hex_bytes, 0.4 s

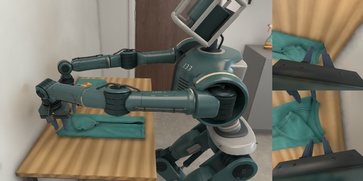R -310 567 889, 3 99 -17, -100 4 4, 30. L -313 569 758, 4 98 20, -100 4 4, 30. Base. Camera 1373, 1 46 89, 100 -1 0

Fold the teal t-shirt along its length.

7B581782B81483C81CBB281A82D83381C81E7FAB91800800800
